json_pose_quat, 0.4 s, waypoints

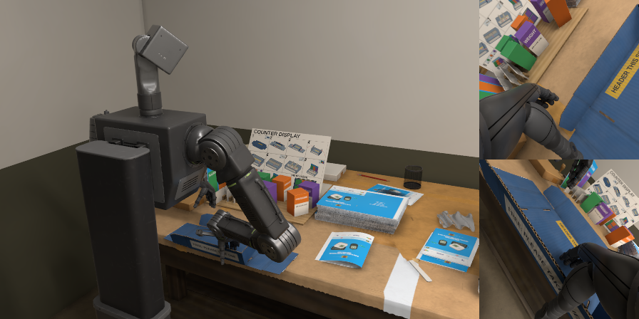R 323 -40 816, -2 -1 -100, 95 32 -2, 81, tips 13 -10 103, 18 89 104, 3 89 106, -11 90 102, -24 88 85. L 492 166 898, -32 8 -94, -91 26 33, 81, tips 12 10 103, 17 -89 104, 3 -90 105, -11 -91 102, -24 -88 86. Base. Camera -857 -834 1672, 81 49 -33, 51 -86 -3
{"right": {"position": [0.323, -0.040, 0.816], "rotation": [0.004, -0.583, -0.812, 0.008], "gripper": 0.081, "thumb": [0.013, -0.010, 0.103], "index": [0.018, 0.089, 0.104], "middle": [0.003, 0.089, 0.106], "ring": [-0.011, 0.090, 0.102], "little": [-0.024, 0.088, 0.085]}, "left": {"position": [0.492, 0.166, 0.898], "rotation": [0.102, 0.596, -0.786, -0.131], "gripper": 0.081, "thumb": [0.012, 0.010, 0.103], "index": [0.017, -0.089, 0.104], "middle": [0.003, -0.090, 0.105], "ring": [-0.011, -0.091, 0.102], "little": [-0.024, -0.088, 0.086]}, "base": [0.000, 0.000, 0.000]}

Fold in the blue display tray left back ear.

{"right": {"position": [0.321, -0.041, 0.809], "rotation": [0.014, -0.583, -0.812, 0.020], "index": [0.017, 0.089, 0.104], "middle": [0.004, 0.093, 0.106], "little": [-0.024, 0.088, 0.086]}, "left": {"position": [0.460, 0.189, 0.859], "rotation": [0.079, 0.600, -0.789, -0.105], "index": [0.017, -0.088, 0.105], "ring": [-0.011, -0.090, 0.103]}, "base": [0.000, -0.001, -0.001]}
